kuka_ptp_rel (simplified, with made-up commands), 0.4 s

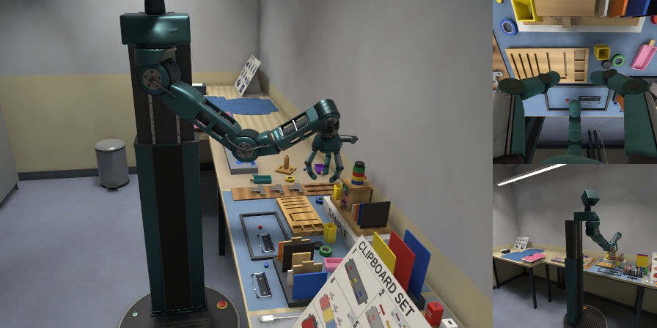R joints -70 47 78 42 -110 121, 188 515 1008, 0 0 -100, 87 -50 1, 48, tips 0 -32 152, 28 16 152, -28 16 152. Torso joints 691. Base. Camera 1329 63 1569, -90 15 -40, 16 99 1

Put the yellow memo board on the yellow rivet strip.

PTP_REL {A1 -0.19, A2 -0.08, A3 0.27, A4 -0.11, A5 -0.05, A6 0.20}
GRIP(47.8)
SET_base({forward 122.4, left 0.0, turn_left 0.02})
